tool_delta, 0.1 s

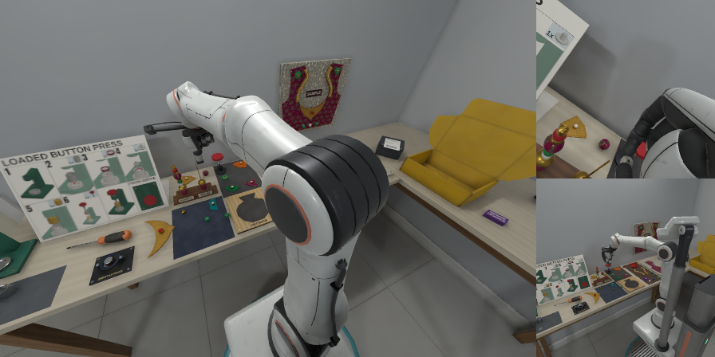R -274 410 580, -2 100 4, -40 -4 92, 2, tips 24 50 155, 26 82 157, 9 64 89, -14 61 79, -31 59 72. Base. Camera 595, 0 66 75, 100 0 0

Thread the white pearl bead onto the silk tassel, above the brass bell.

R507500506500500500498t501506498i501495498m500500500r500500500l501500500
